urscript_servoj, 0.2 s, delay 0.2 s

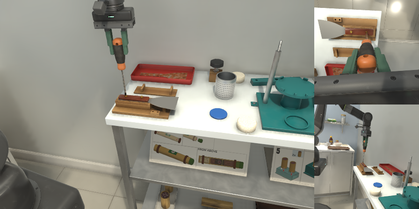R joints -1 26 85 0 69 164, 524 -57 216, 0 0 -100, -29 96 0, 31. Torso joints 489. Base. Camera -61 -446 492, 74 34 -58, 39 -92 -5
servoj([-0.0204, 0.4563, 1.4859, -0.0041, 1.2013, 2.8666])
rq_move(183)
set_torso([0.489])
set_base([0.000, 0.000, 0.0000])

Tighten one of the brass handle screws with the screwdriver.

servoj([-0.0207, 0.4451, 1.4728, -0.0002, 1.2220, 2.5357])
rq_move(205)
set_base([0.000, 0.000, -0.0002])
